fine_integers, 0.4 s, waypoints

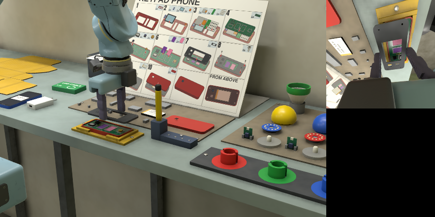R 456 -118 48, 0 0 -100, -100 -1 0, 52. Base. Camera -332 -830 421, 76 56 -34, 59 -81 -2
45647,-11793,4788,22302,-22110,27,5167,0,0,0

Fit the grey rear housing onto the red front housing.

44273,-11428,3591,22218,-22204,23,4995,-2,-2,0
